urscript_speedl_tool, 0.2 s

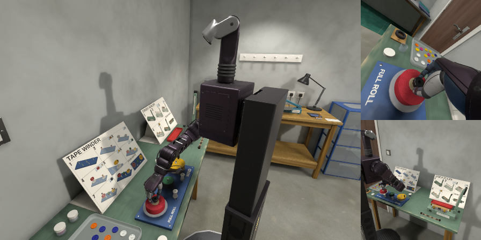R -106 608 569, 0 100 -3, -67 -2 -74, 12, tips 11 21 105, 13 55 105, 6 37 59, -8 34 52, -18 34 47. Base. Camera 686, 0 38 93, 100 -1 0

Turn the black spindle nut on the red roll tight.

speedl(in_tool([0.000, 0.000, 0.000, 0.00, 0.00, 0.00]), a=5)
rq_move(206)
set_thumb([-0.018, -0.096, 0.021])
set_index([-0.011, 0.087, 0.020])
set_middle([0.000, 0.000, 0.000])
set_ring([0.000, 0.000, 0.000])
set_little([0.000, 0.000, 0.000])
set_base([0.000, 0.000, 0.00])
